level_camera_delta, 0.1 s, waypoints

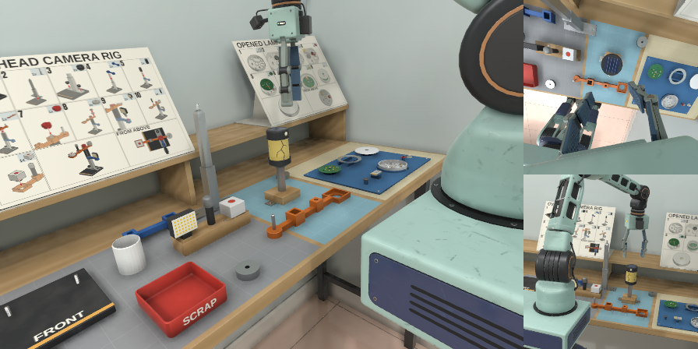R 61 102 795, 0 100 -1, 33 1 94, 77. Base. Camera 1227, -3 35 94, 100 9 0

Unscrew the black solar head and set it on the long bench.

R469518521500580499500 B501501500
